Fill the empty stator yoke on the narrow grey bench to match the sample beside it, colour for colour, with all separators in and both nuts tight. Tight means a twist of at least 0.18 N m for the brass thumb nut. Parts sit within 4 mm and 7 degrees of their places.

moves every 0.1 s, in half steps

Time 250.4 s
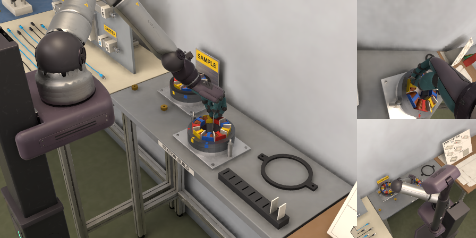C536 R529717558507600498598492481001t515539625i523554625m507554625r490543556l478542550e442601576

Rt500494499i500507500m500507499r500499502l500499501
Rt500493500i500508501m500507500r500500504l501498505
Rt500492500i500508501m499507501r500499504l500498504
Ri501506501m500502501r500498506l501498506
R497492497t500493501i501505501r500498505
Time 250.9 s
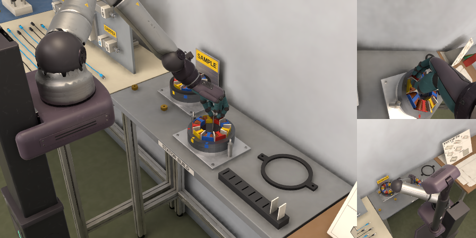C536 R529717558507600497598492481013t516535623i523564625m506562625r490541562l479539556e442601576

R497474497t499493502r500500503l501500504
R504460477500504500500t499493502i500498500m500499500r500500502l500500502
R520452442500512500500t499499501i500495500r500500502
R535462405500522500500t500503500
R546478377501528501500
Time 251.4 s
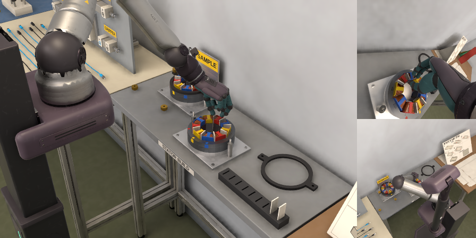C536 R531710550507600497597492475016t515530625i524561626m507561625r490541566l479539559e445594573

R549490364503530500500t500503500
R552496358503530500500
R550498357500532500500e599502462
R550498357500532500500e598504457
R550500357500532500500
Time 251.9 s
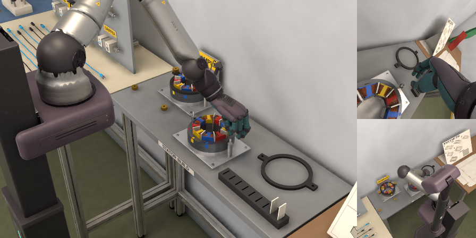C536 R543709518506600496587493452013t515533625i524561626m507561625r490541566l479539559e467592565

R550498357500532500500
R552500358500532500500
R552498358500532500500
R552500358501532499500
R550498357501532499500
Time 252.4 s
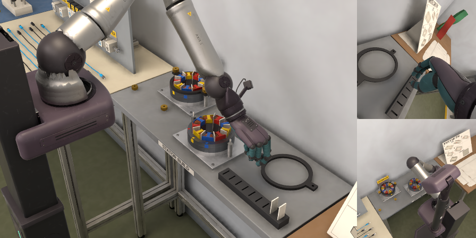C536 R553709491505600496575494434013t515533625i524561626m507561625r490541566l479539559e488592549

R549500359499532499500
R548504363499530499500
R539518387499526499500
R523542427
R511556464500508500500
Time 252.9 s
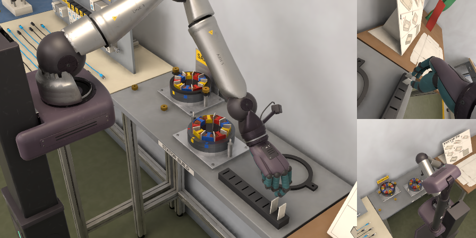C536 R563713464504600494560493420013t515533625i524561626m507561625r490541566l479539559e503597532

R502558489
R500542497
R497524500
hold
hold
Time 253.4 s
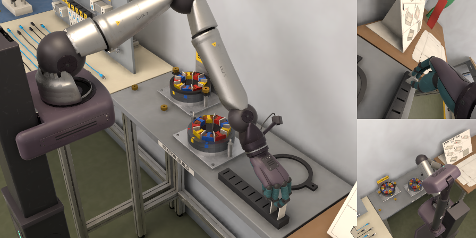C536 R563720463504600494559493420012t515533625i524561626m506560625r490541566l479539559e506604532

hold
hold
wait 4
Rt500506499i500494499m500496500
hold
Rt500506500i500494500m500496500
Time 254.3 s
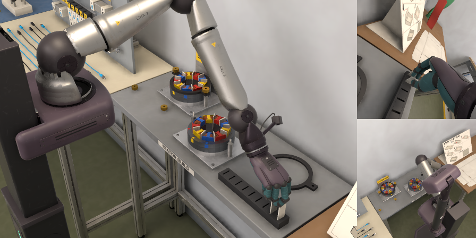C536 R563720463504600494559493420005t515537624i524556625m506558625r490541566l479539559e506605532

Rt500504500i500496500m500495500
Rt500504500i500496500
Rt500499500i499500500m500495500
Rt501505498i499498499m500499499
Rt501510496i499496498m499498498r500500498l500500499
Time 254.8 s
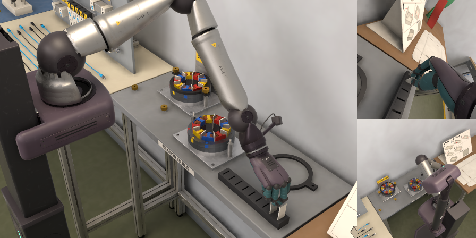C536 R563720463504600494559493420001t515538625i524554626m507553626r490541566l479539559e506605532

Rt502515495i499494498m499497497r500500497l501500497
R499498499t501513496
Rt501512496m500495498r500500497l501501497
Rr500500497l501501497
hold
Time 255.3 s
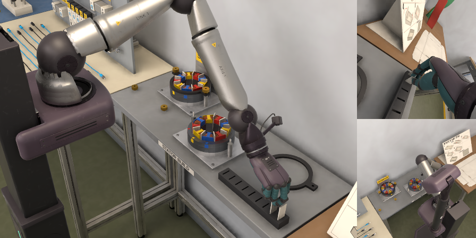C536 R563720463504600494559493420000t515541624i524554626m506554625r490541561l479540555e506605532

Rr500500497l500500498
R499490499
R499472499r500501497l500500498
R499444499
R499414499
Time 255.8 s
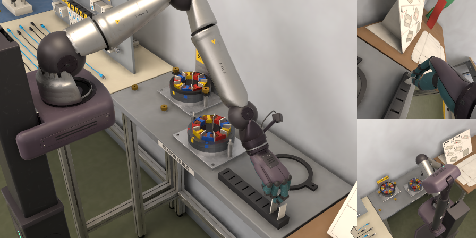C536 R563716463504600494559493420000t515540624i524554626m507554625r490541558l479540552e505601531

R492396512500496500500t501511496r499501498l500501499
R482394532500486500500
R465416566501472501500
R450450600501456501500
R437480627501446501500m499495497r500501500l500501500
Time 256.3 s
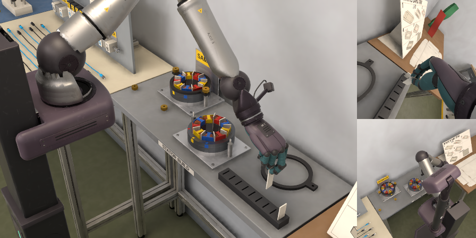C536 R559697472505600495570493429000t515540624i524554626m507554625r490542556l478541551e494581533

R434496639501440501500e428470562
R431498642501440501500e427478563
R430500641501438501500
R430498641501438501500
R430500641501438501500
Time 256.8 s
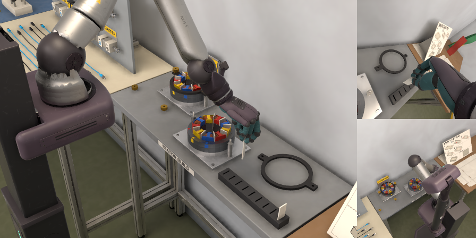C536 R545697503505600498594494466000t515540624i524554626m506554625r490543556l478542551e478576547

R431500640501440501500
R431500640503440500500
R431500640501438499500e427492536
R431500640501438499500e427494534
R432500638501440499500e431494529
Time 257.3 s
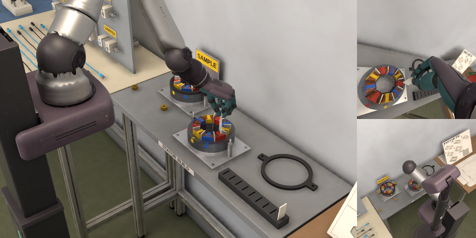C536 R530697534506600500599494511000t515540624i524554626m506554625r490543556l478542551e461574555

R435498632501442499500e439492520
R446506610501452499500e456502519
R462520576501466499500e477516522
R480524541501480501500e494524522
R492518515501492501500e502518513
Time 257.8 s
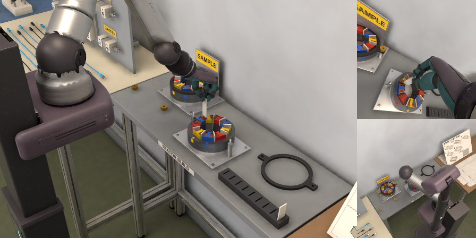C536 R520699556507600502591493541000t515540624i524554626m506554625r490543556l478542551e453575560

R497506503e503508505
Re501502501
hold
hold
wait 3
Rt500511496i498493497m500495498
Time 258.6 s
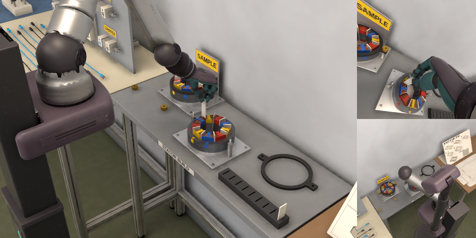C536 R520700557506600503590493543000t515540624i524554626m506554625r490543556l478542551e453576561

hold
hold
R501504496504506501500
R501508496509510505500
R501518496509512505500
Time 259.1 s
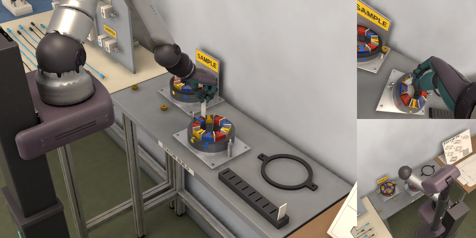C536 R520701557505600505591493541000t514540624i523553625m506555625r490543556l478542551e454576561

R501524496
R500530497
R500526497
R500518497
hold
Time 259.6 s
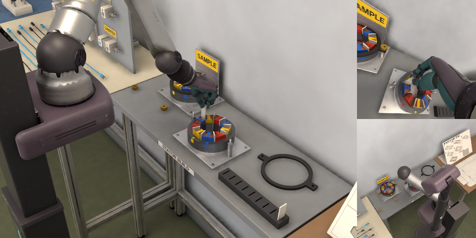C536 R520706557504600507593494537000t514540624i523553625m506555625r490543556l478542551e457581563

hold
hold
R499492499
R497480497
R498470496
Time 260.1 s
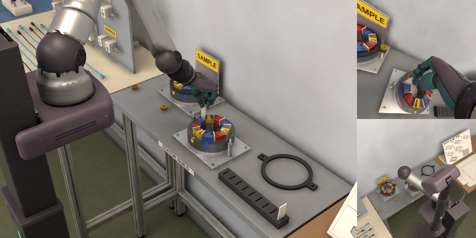C536 R520706557504600507593494537000t514540624i523553625m506555625r490543556l478542551e456580563

R498464496
R500474497t502511497i499495498m500494497
hold
R500494497
hold
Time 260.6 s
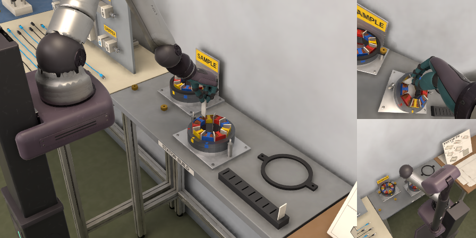C536 R520701557504600507592494538000t514540625i524553625m507555625r490543556l478542551e455575560

hold
hold
R500500497
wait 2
R500504497496506499500
R500510497493510499500
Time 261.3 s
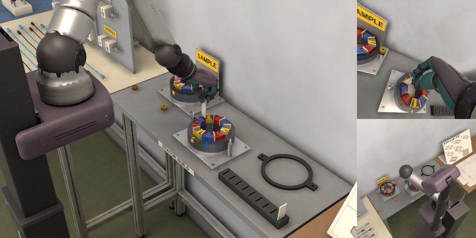C536 R520701557504600506593494537000t514540625i524553625m507555625r490543556l478542551e455575560

R500518497493510499500
R498526496494506497500
R498530496
R500528497
hold
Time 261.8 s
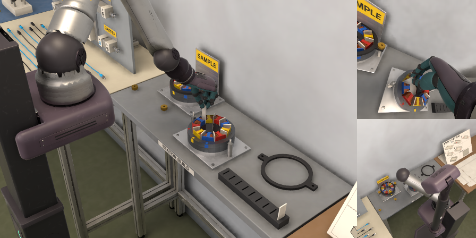C536 R520707556506600502594494533000t514540625i524553625m507555625r490543556l478542551e452581565

R500508497
hold
hold
hold
R499510499
R499522499
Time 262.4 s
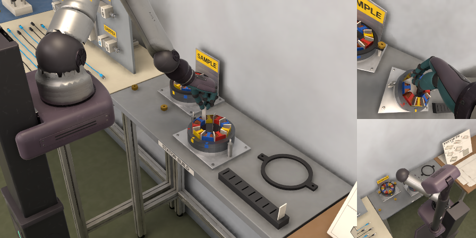C536 R520707556506600502594494533000t514540625i524553625m507555625r490543556l478542551e453583566

R499536499
R500542500t503511496i499495498m499493496e506548524
R501542499e504548522
R500536497e505542518
R500522497e503526511
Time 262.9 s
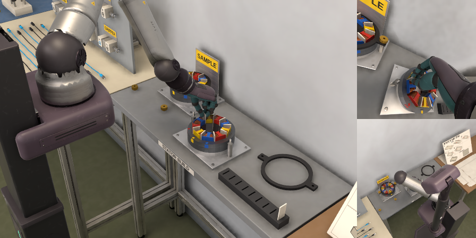C536 R520715557506600502594494533000t515540624i524553625m507554625r490543556l478542551e454592570

Re502512504
hold
hold
hold
hold
Rt501506498i499498500m499497499
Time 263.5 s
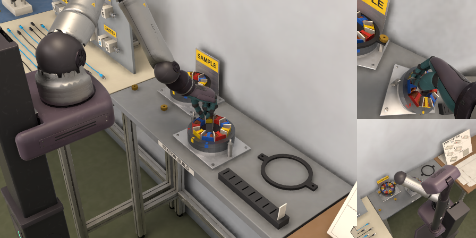C536 R520717557506600503594494533000t515540625i524552625m507554624r490543556l478542551e454593571

Rt500501500i500501500m500499500
Rt500498500i500503500m500502500
Rt500496500i501505500m501505500
Rt501494500i501508501m500507500r500499502l500499501
Rt501493500i500509501m500507500r500498504l500500503
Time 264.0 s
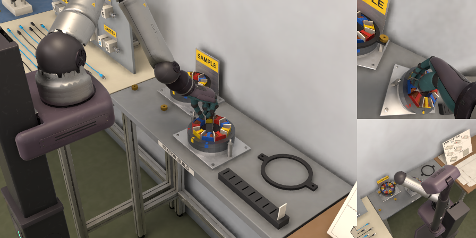C536 R520717557506600502594494533004t515537624i524554624m507557624r490543557l478542551e454593571

Rt501493500i500509501m500507501r500499503l500499503
Rt500493500i500508501m500505501r500499506l501498506
R498494496i500507502
R498478496t499494501m499503502r500499505l500500503
R506462478501506501500t499494501m499500501r500500502l500500502
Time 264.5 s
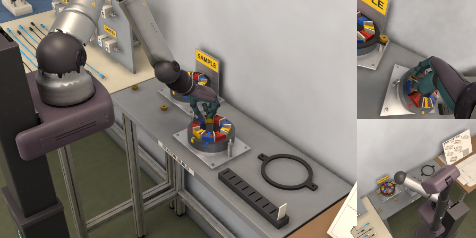C536 R520716557506600502594494533018t515532624i523565626m506565625r490541564l478539558e454592570

R521450449501518501500t499498501i500497500m500497500r500500502
R539458414501530501500t500502500i500496499m500496499r500500501e535462470
R554474390499540501500t500504500i500496499
R558490375499546501500
R562498368499550501500
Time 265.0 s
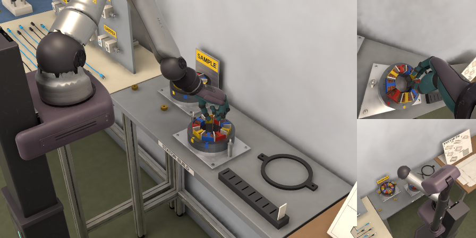C536 R528709540505600501599495512014t515532624i523561625m506561625r490540566l478539559e462585564

R562498365500550500500
R562500365500548500500
R562500365500548500500e575510455
R564500366499548499500e574512451
R562498365499550499500e571512448
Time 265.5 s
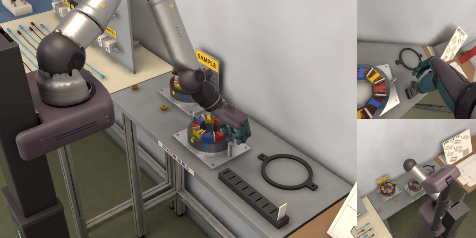C536 R542709511505600500597495476013t515533624i523561625m506561625r490540566l478539559e480587553

R561498366499550499500e572512441
R561498366499550499500e570514434
R562500368499548499500e567514431
R562500368499548499500e564518429
R562498368499548499500e560524430
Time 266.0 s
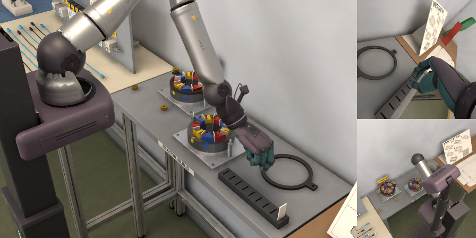C536 R556709483505600497581494442013t515533624i523561625m506561625r490540566l478539559e495589538

R561500369499548499500
R558504375499546499500
R546520398499538499500
R529542435499524499500
R511556470
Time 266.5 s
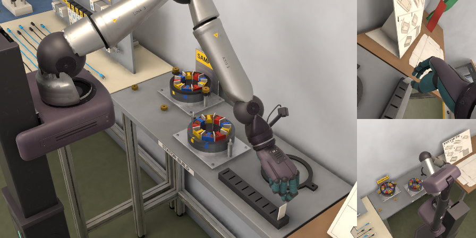C536 R566711460504600495561494421013t515533624i523561625m506561625r490540566l478539559e506597525

R502556491499504499500
R499542499
R499522499
hold
hold
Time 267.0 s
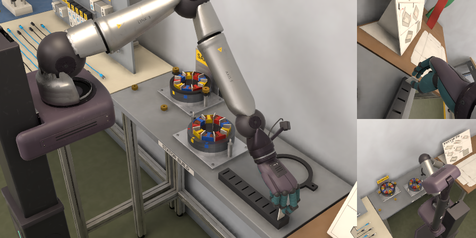C536 R568720458504600495559493419013t515533624i523561625m506561625r490540566l478539559e509605526

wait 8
R499498501
hold
hold
Rt500504500i500496500m500496500
hold
Ri500496500m500496500
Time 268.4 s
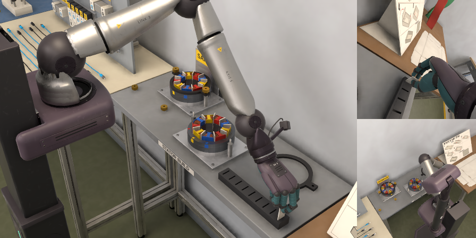C536 R568720458504600495559493419007t515536624i523558625m506558625r490540566l478539559e508605526

Rt500504500i500496500m500496500
Rt500504500i500496500m500496500
Rt500504500i500495500m500495500
Rt500501500i500498500m501500500
R497500500t500505498i500499499m500499499r500500499
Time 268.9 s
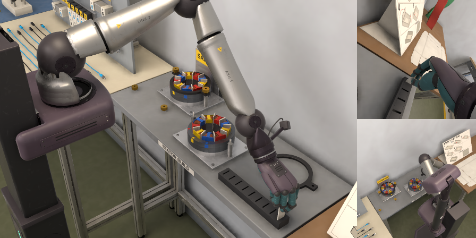C536 R568720458504600495559493419001t515538625i524554626m506554626r490540566l478539559e508605526

Rt501510496i499497498m500497498r500500497l501500498
Rt501511496i499496498m499495497
Rr500500497l501501497
Ri499495498r500500497
Rl501500498
Rr500500497l500500498
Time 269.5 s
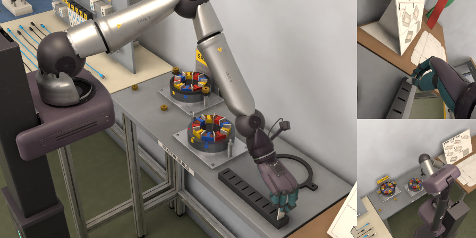C536 R567720458504600495559493419000t515540624i524554625m506554625r490540561l479540556e508605526

R499490499
R499474499r500501497l500500498
R499448499
R497420500r500501498l500501498
R493398507500496500500
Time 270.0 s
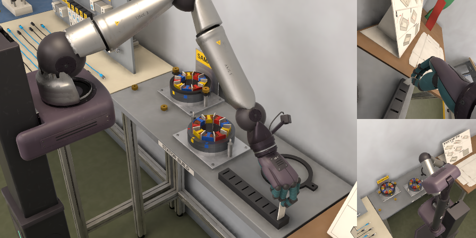C536 R568715458504600495559493419000t515540624i524554625m506554625r490541558l479540553e507599525

R485390519500488500500
R470408546501470501500r500501499l500501499
R450444579500446503500
R432476608502428504500
R425494626502418504500r499501499e450442511
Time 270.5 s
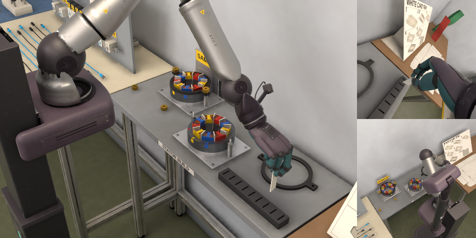C536 R561697469504600496578494438000t515540624i524554625m506554625r490542557l478542551e496578525

R422498629503416503500e454452512
R422500632503416503500
R422500629503416503500
R422500629503414503500
R422500629504414501500
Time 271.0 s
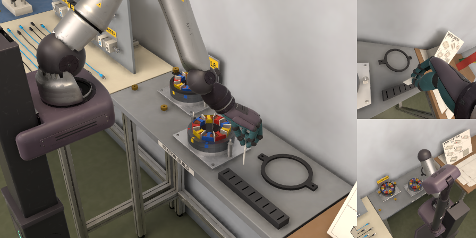C536 R546697495504600499599496489000t515540624i524554625m506554625r490543556l478542551e486570528

R422500629503414500500e475482510
R422500629503416500500e477488517
R422500629503416500500e477492520
R422500629504416498500e478492518
R422500629504414498500e478496518
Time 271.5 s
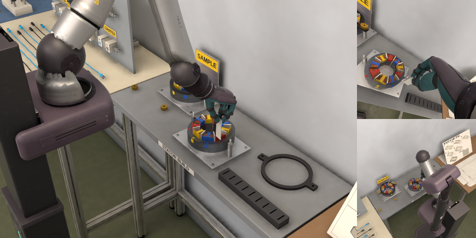C536 R528697526504600502583495555000t515540624i524554625m506554625r490543556l478542551e480566532

R426500624504418498500e480498519
R431500616504422498500e481500521
R444508592503438497500
R464520561501458499500
R479524532501478499500
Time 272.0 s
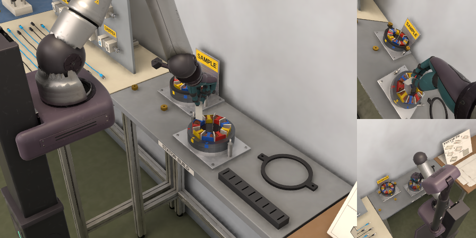C536 R515698549504600506545493589000t515540624i524554625m506554625r490543556l478542551e477567536

R492518512501490501500
hold
hold
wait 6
R499498499
R499500499
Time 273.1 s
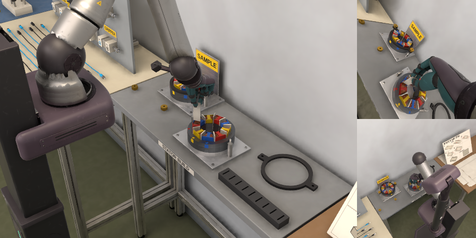C536 R514700551503600506541493591000t515540624i524554625m506554625r490543556l478542551e478569538

R500504497
R500510497500502503500
R500518497
R500526497
R500528497499500501500
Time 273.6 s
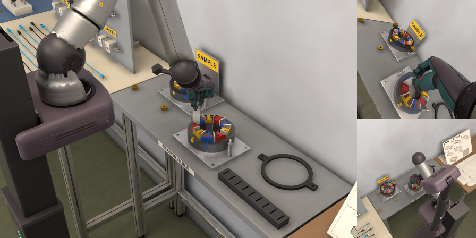C536 R514704551501600506542494591000t515540624i524554625m506554625r490543556l478542551e480571539

R500524497
R500516497
hold
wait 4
Ri498494498m500496498
hold
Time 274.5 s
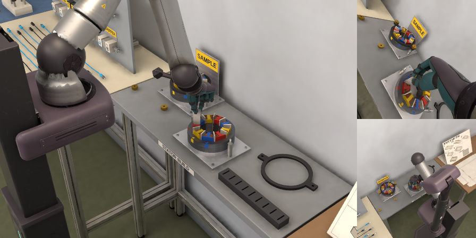C536 R514707550501600506542494591000t515540624i523554625m506554625r490543556l478542551e482574540

hold
R500510497
R500522497
R499536499
R499542499
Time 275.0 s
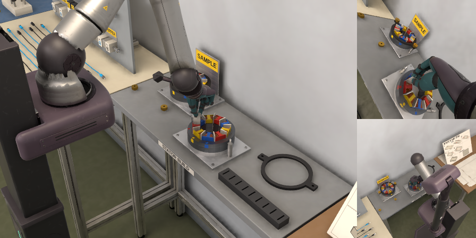C536 R514711550501600506542494591000t515540624i523554625m506554625r490543556l478542551e484577541

R499542499
R499536499
R499522499
hold
hold
hold
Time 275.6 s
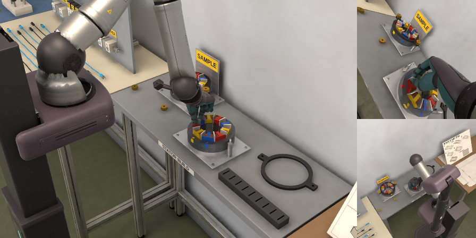C536 R514716551501600506542494591000t515540624i523554625m506554625r490543556l478542551e488584543

hold
Rt501507498i500496499m500497499
Rt500502499i500499499m500499499
Rt500499500i500501500m500501500
Rt500497500i500504500m500503500
Rt500496500i500505500m500505500
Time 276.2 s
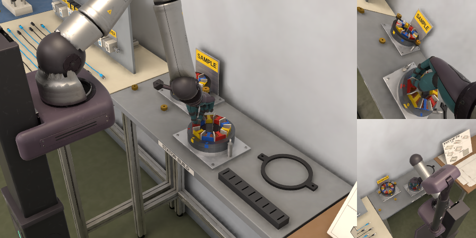C536 R514717551501600506542494591002t515538624i523554625m506556625r490543556l478542551e488584543

hold
hold
Rt500497500i499502500
R500498497i499502501
R500486497t500496501
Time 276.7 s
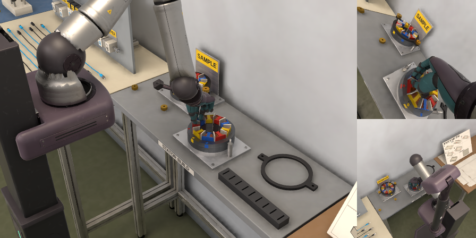C536 R514716551501600506542494591009t515536623i522560625m506559625r490543556l478542551e488584543

R500474497i500500501
R499464499i501500500r500500501l500500501
R499462499t501500500r500500503l501498503
R499474499r500499504l501497504
R499486499m500501501r500498507l500499504
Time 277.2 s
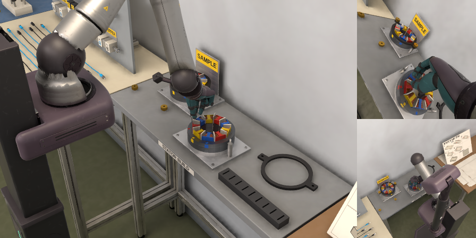C536 R514711550501600506542494591012t515533624i523560625m506560625r490542559l478540554e485578541

Rl500500503
Rr500501503l500500503
Rr500500502
Rr500500502
Rt499498501i500503501m500500499
Rt499489502i500514502m499493494
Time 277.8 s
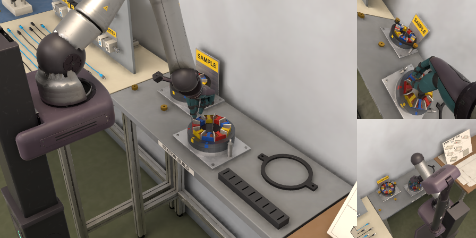C536 R514710551501600506542494591014t515532625i523562626m506560625r490541565l478539558e485577541

Rt499473502i498530502m499482475l501500501
Rt500462500i495537499m500485461
Rt500466497i495531496m501493461r500499500
Rt501479496i494517496m501499477
hold
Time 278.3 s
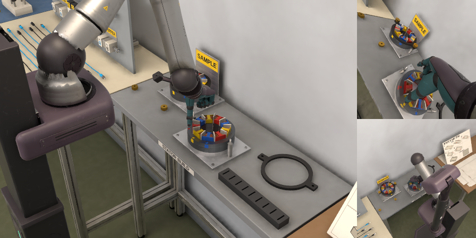C536 R514710551501600506542494591069t515490624i517605624m506543578r490540566l479539559e485577541

Rm500500495
hold
hold
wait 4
R501498496t500502501i500498501
R514500491500496500500t500515501i500483500e507506501
